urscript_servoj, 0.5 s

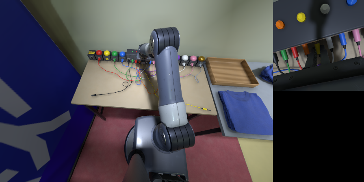R joints -16 62 66 -9 33 22, 669 157 38, 34 1 -94, 1 -100 -1, 12. Torso joints 498. Base. Head 5 62. Camera 4 160 729, 47 4 -88, 9 -100 0
servoj([-0.2818, 1.0768, 1.1481, -0.1548, 0.5838, 0.3900])
rq_move(227)
set_torso([0.498])
set_base([0.000, 0.000, 0.0000])
set_head([0.0871, 1.0799])

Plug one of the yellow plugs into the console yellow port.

servoj([-0.2768, 1.0968, 1.1016, -0.1528, 0.5924, 0.3812])
rq_move(255)
